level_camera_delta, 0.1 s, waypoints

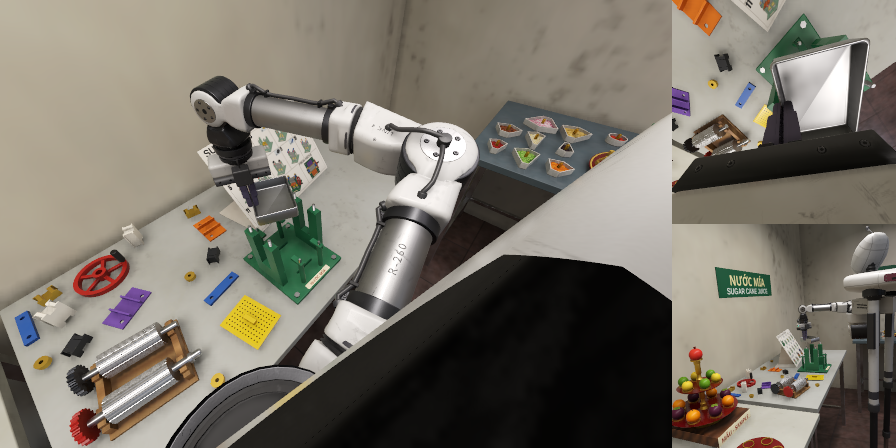R -195 412 437, 1 100 0, 94 -1 35, 2. Base. Head -34 49. Camera 660, 0 75 66, 100 0 0

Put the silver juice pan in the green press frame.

R500500501499501500498 B494505489 E501500
